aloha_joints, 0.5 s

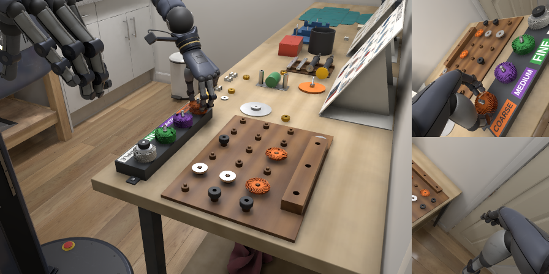R joints 98 70 -61 126 -97 97 -126, 440 -278 331, 0 0 -100, 100 0 0, 96, tips 15 -12 123, 21 106 124, 4 106 125, -13 107 122, -28 104 102. L joints 93 76 -113 125 67 -38 20, 444 248 60, -1 0 -100, -79 61 0, 43, tips 15 -16 124, 24 -74 126, 6 -74 125, -10 -43 55, -22 -42 51. Torso joints 711. Base. Camera 703 -587 472, -24 83 -51, 96 27 -1
[1.621, 1.325, -1.969, 2.180, 1.164, -0.658, 0.348, 0.45, 0.015, -0.016, 0.124, 0.024, -0.074, 0.126, 0.006, -0.074, 0.125, -0.010, -0.043, 0.055, -0.022, -0.042, 0.051, 1.704, 1.218, -1.057, 2.206, -1.692, 1.694, -2.205, 1.00, 0.015, -0.012, 0.123, 0.021, 0.106, 0.124, 0.004, 0.106, 0.125, -0.013, 0.107, 0.122, -0.028, 0.104, 0.102, 0.711, 0.000, 0.000, 0.000]

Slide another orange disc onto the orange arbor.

[1.590, 1.313, -1.976, 2.166, 1.125, -0.630, 0.368, 0.29, 0.016, -0.023, 0.124, 0.024, -0.071, 0.125, 0.006, -0.070, 0.124, -0.011, -0.044, 0.055, -0.022, -0.042, 0.050, 1.704, 1.218, -1.057, 2.206, -1.692, 1.694, -2.205, 1.00, 0.015, -0.012, 0.123, 0.021, 0.106, 0.124, 0.004, 0.106, 0.125, -0.013, 0.107, 0.122, -0.028, 0.104, 0.102, 0.711, 0.000, 0.000, 0.000]
